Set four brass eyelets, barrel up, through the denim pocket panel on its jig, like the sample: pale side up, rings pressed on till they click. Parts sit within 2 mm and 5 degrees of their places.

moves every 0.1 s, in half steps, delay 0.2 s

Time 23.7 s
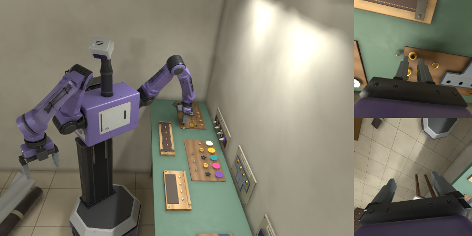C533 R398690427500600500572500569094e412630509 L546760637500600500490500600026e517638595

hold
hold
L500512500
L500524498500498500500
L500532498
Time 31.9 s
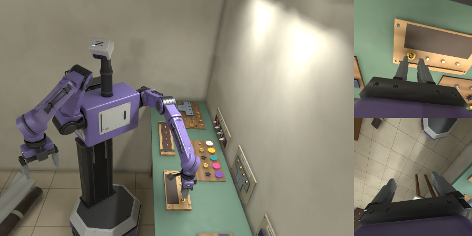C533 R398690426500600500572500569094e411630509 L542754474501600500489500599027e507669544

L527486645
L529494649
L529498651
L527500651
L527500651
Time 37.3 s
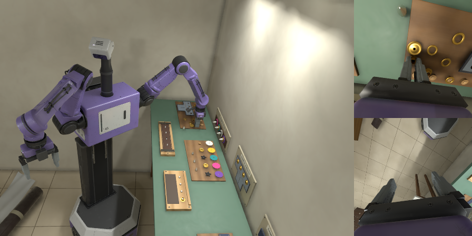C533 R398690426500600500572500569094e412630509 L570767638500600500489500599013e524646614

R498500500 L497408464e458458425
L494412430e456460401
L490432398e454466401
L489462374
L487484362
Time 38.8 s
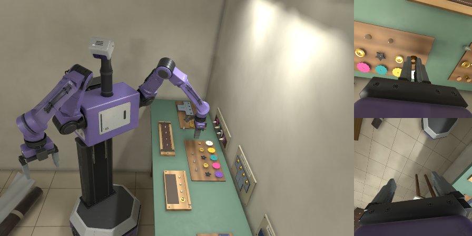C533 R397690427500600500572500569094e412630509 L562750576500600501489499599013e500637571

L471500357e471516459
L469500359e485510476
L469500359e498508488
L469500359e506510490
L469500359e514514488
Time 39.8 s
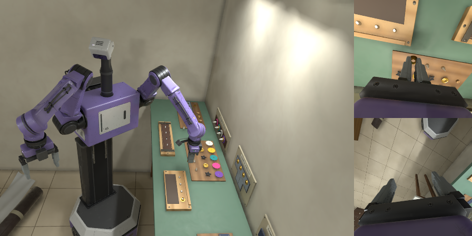C533 R397690426500600500572500569094e412630509 L549750519500600501489499599013e497644559

L467504361e529554459
L469510365e529564455
L475532385e533572457
L480556412e531574459
L489566446
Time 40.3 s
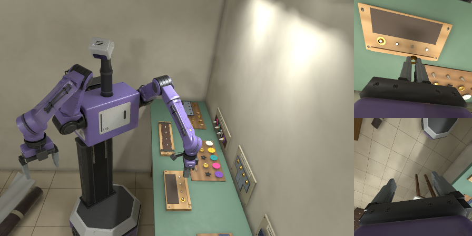C533 R397690426500600500572500569094e412630509 L543751491500600501489499599013e502655550

L495558474
L500538492
hold
hold
hold
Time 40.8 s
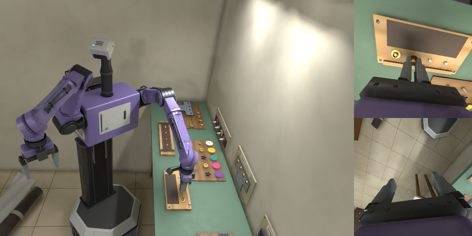C533 R398690426500600500572500569094e411630509 L541761482500600500489500599013e506664546

hold
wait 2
L500508502
L500516502
L500522502
L500520500
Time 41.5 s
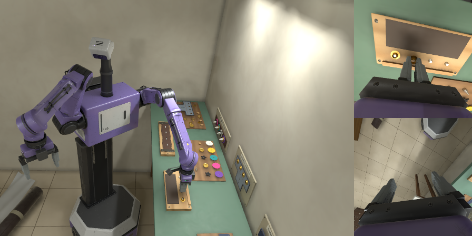C533 R397690427500600500572500569094e411630509 L541762482500600500489500599013e506664545

L500514500
hold
hold
hold
hold
L500502500500500500511
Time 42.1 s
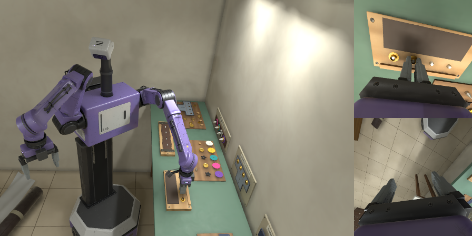C533 R397690427500600500572500569094e411630509 L541765482500600500489500599013e506666545

hold
hold
hold
L500488500
L500468502
L504440514
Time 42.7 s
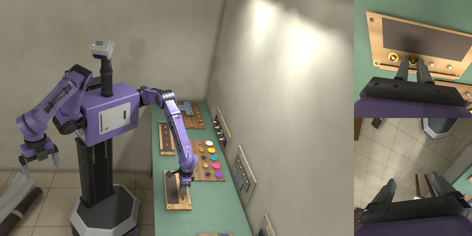C533 R397690426500600500572500569094e411630509 L541765482500600500489500599024e506666545

L509416534
L517416566
L524436601
L529464629
L535486641
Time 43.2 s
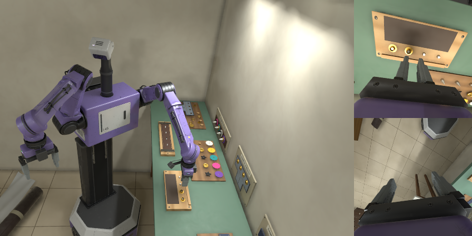C533 R397690426500600500572500569094e411630509 L543752490501600499489501599024e505654553

L535496647
L535500647
L535500647
L535500647
L535502647
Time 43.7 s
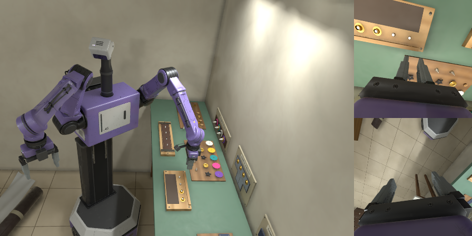C533 R398690426500600500572500569094e411630509 L550750519501600499489501599024e507642569

L535502647
L535502647
L533500647
L531500649e510486588
L531500649502500500500e508488588
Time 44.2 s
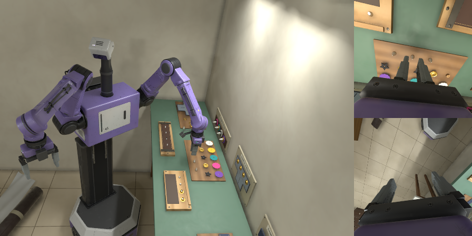C533 R398690426500600500572500569094e411630509 L557750548500600499490501599024e510636586

L529500649e506492588
L527500649
L525500649e494496570
L523502651e489496548
L521500651502500500500e487496526
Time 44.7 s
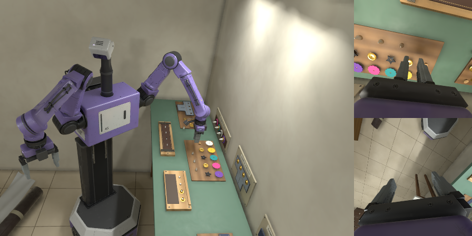C533 R398690427500600500572500569094e411630509 L563750578500600499490501599024e510634604

L519500650e492498512
L519498650e498500506
L517498652e504504504
L515498652e512508502
L513498652e520512504
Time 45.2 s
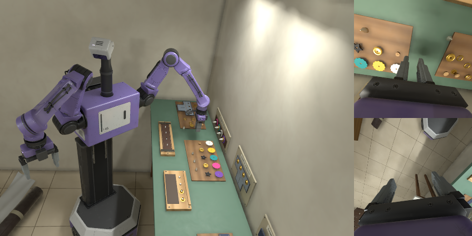C533 R397690426500600500572500569094e411630509 L566750608500600499490501599024e509634609

L511498652e528516507
L509498652e534520509
L507498652e540526511
L505498652e544532515
L505500652e550540519
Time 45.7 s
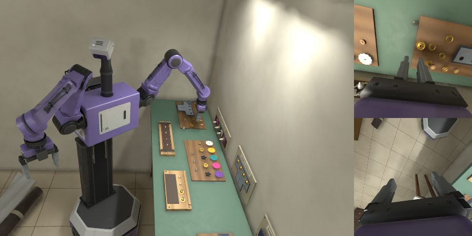C533 R397690426500600500572500569094e411630509 L568750638500600499490501599024e514637611

L505500652e553546523
L505500652e557554527
L505498650e553560541
L503498650e547566551
L503498650e537568567
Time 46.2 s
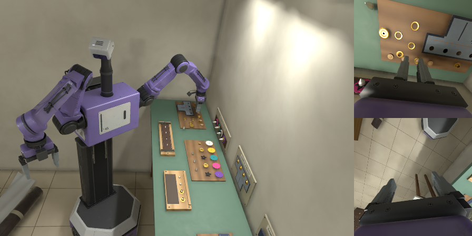C533 R397690426500600500572500569094e411630509 L569750669500600499490501599024e525647617

L503500650e532576575
L503500650e526586583
L503514640e520594582
L501536622e512600582
L502554590e509592566
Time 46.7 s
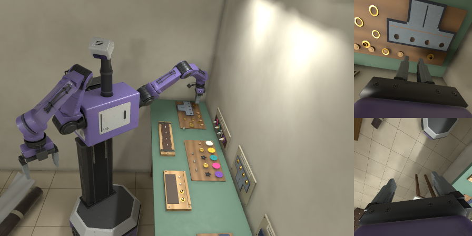C533 R397690427500600500572500569094e411630509 L570750699500600499490501599024e531663632

L501560554e507572542
L501548524
L502528506
hold
hold
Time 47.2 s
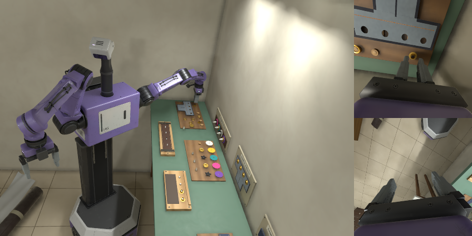C533 R398690427500600500572500569094e411630509 L570759711500600500490500599024e533676641

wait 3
L500500500
hold
hold
L500512500
L500524500
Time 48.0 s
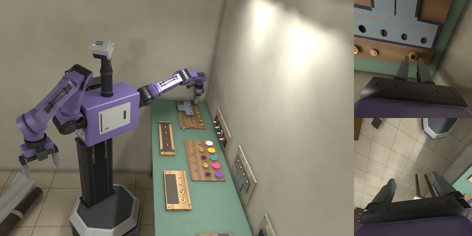C533 R397690427500600500572500569094e412630509 L570760710500600500490500599024e533676641

L500534500
L500534500
L500532500
L498528500
hold
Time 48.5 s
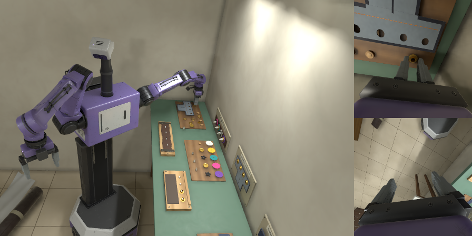C533 R398690427500600500572500569094e412630509 L570765711500600500490500599024e533679642

L500508500
hold
L500500500500500500476
hold
hold
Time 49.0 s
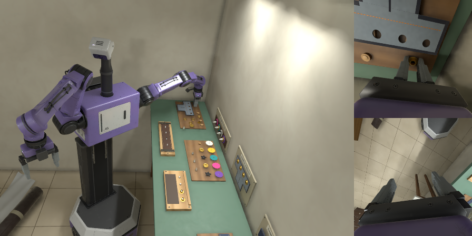C533 R398690427500600500572500569094e412630509 L570768711500600500490500599015e533680643

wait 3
L500480500
L500458496
L500426482
L499406462
L498412428
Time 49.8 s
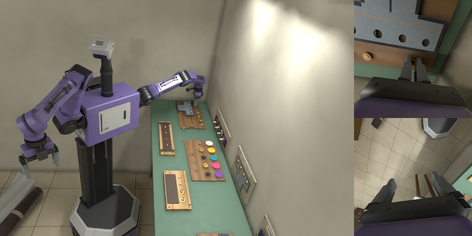C533 R398690427500600500572500569094e412630509 L571764710500600500490500599014e533677641

L496432394
L497462370e507420388
L497482358e505432382
L497496354
L497502352
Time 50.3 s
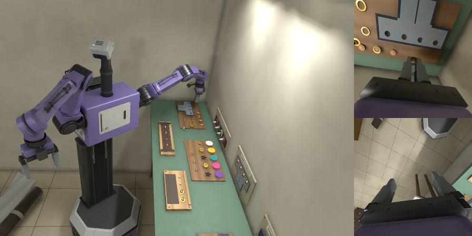C533 R397690427500600500572500569094e412630509 L570750693501600501490499599014e534660623

L495502352
L495502352
L495500354e474468393
L497500354e470474393
L497502354e464480395
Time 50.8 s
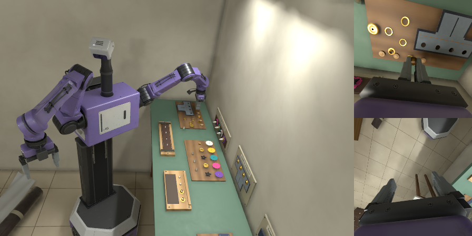C533 R397690427500600500572500569094e412630509 L570750664500600501490499599014e531651601

L497502352e458482401
L495502352e454484405
L493500354e450486409
L493500354e446490413
L491502354e440494417
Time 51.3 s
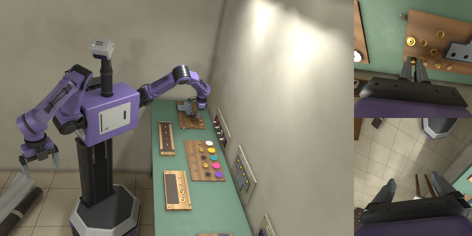C533 R398690427500600500572500569094e412630509 L569750635500600501490499599014e522647580

L489502354e436498421
L485502354e434500424
L483500354e432502428
L479500353e429502438
L479502353e431490460
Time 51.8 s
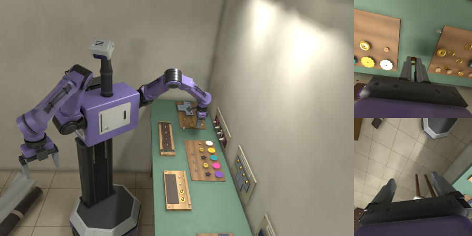C533 R398690426500600500572500569094e412630509 L567750606500600501490499599014e510647564

L475502355e438478485
L473502355e446470505
L471500355e456470513
L471498355e464474517
L469498355e474478517
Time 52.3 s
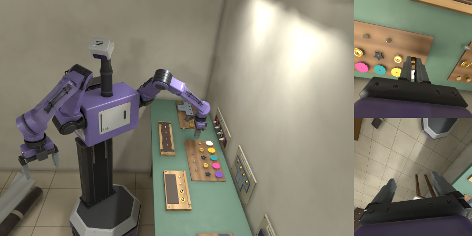C533 R397690426500600500572500569094e412630509 L562750577500600501490499599014e497644559

L465498357e482482516
L463500357e490488512
L459500359e498492508
L459498359e506498506
L457498359e512502500
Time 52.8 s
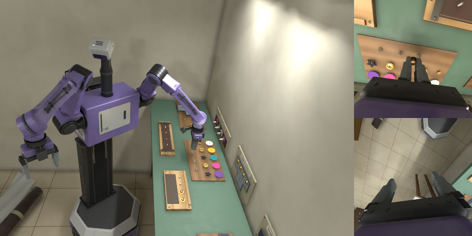C533 R397690426500600500572500569094e412630509 L555750548500600501490499599014e493641561

L457498359e518510496
L457500359e524516491
L457500361e526524483
L457502361e527532473
L459510365e525542463
